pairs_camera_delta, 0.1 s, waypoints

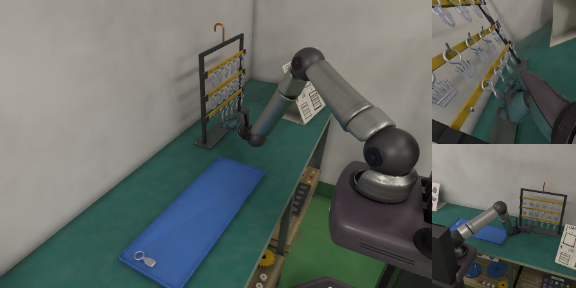R 31 -99 1345, -84 -2 54, 48 -49 73, 7, tips 17 31 107, 18 62 108, 7 45 63, -10 43 56, -22 42 51. Base. Camera 1496, -1 -84 -54

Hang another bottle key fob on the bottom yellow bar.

position x=-2 y=+7 z=+6 grip=-7 thumb thumb_x=+2 thumb_y=+8 thumb_z=-4 index index_x=+2 index_y=-9 index_z=-4 middle middle_x=+0 middle_y=+0 middle_z=+0 ring ring_x=+0 ring_y=+0 ring_z=+0 little little_x=+0 little_y=+0 little_z=+0 | base forward=+0 left=+0 turn_left=+0.0
